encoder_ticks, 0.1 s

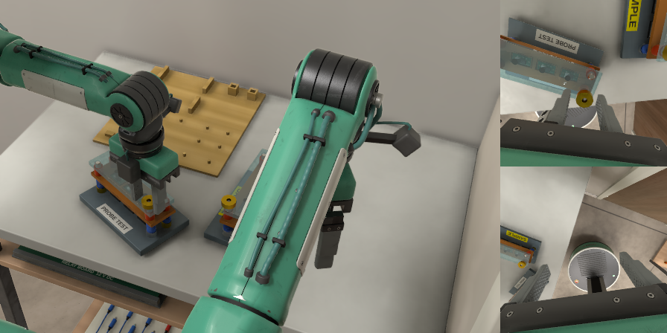R joints 49 5 -50 89 43 -115 58, 578 11 301, 0 0 -100, 0 -100 0, 110. L joints -3 38 -28 120 31 -95 83, 371 266 105, 1 0 -100, 70 -72 1, 41. Torso joints 857. Base. Camera 384 -530 917, 14 72 -68, 99 -15 5
2608,2107,1476,3062,2540,735,2705,110,2016,2479,1730,3409,2400,963,2992,41,857,0,0,2048

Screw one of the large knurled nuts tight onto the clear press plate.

2608,2107,1476,3062,2540,735,2705,110,1972,2395,1816,3408,2337,916,3237,41,857,0,0,2048
